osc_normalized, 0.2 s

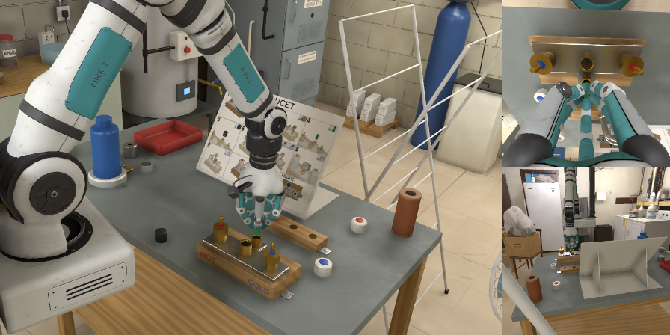R 532 23 968, 1 0 -100, 64 77 0, 7, tips 0 -11 147, 11 -4 147, 7 10 147, -7 9 147, -10 -3 147. Base. Camera -124 -728 1609, 57 69 -45, 79 -61 6

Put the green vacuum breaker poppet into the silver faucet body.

[0.003, 0.003, -0.016, 0.003, 0.007, 0.000, 1.00, 0.000, 0.000, 0.000, 0.000, 0.000, 0.000, 0.000, 0.000, 0.000, 0.000, 0.000, 0.000, 0.000, 0.000, 0.000, 0.000, 0.000, 0.000]
